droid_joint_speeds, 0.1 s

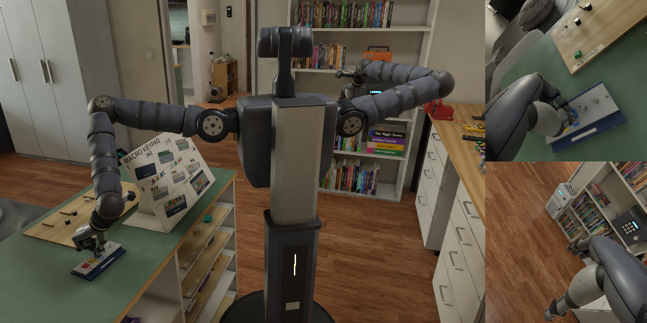R joints 10 107 1 118 92 -59 32, 461 -405 287, 0 0 -100, 100 0 0, 96, tips 15 -12 123, 21 106 124, 4 106 125, -13 107 122, -28 104 102. L joints -20 104 -122 112 118 79 35, -91 599 43, -1 1 -100, -50 -87 -1, 0, tips 15 -41 123, 17 -54 124, 7 -44 69, -10 -41 61, -22 -40 55. Torso joints 667. Base. Camera -983 264 714, 90 -12 -41, -14 -99 -2

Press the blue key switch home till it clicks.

[0.00, 0.00, 0.00, 0.00, 0.00, 0.00, 0.00, 0.00, 0.000, 0.000, 0.000, 0.000, 0.000, 0.000, 0.000, 0.000, 0.000, 0.000, 0.000, 0.000, 0.000, 0.000, 0.000, 0.00, 0.00, 0.00, 0.00, 0.00, 0.00, 0.00, 1.00, 0.000, 0.000, 0.000, 0.000, 0.000, 0.000, 0.000, 0.000, 0.000, 0.000, 0.000, 0.000, 0.000, 0.000, 0.000, 0.000, 0.000, 0.000, 0.00]
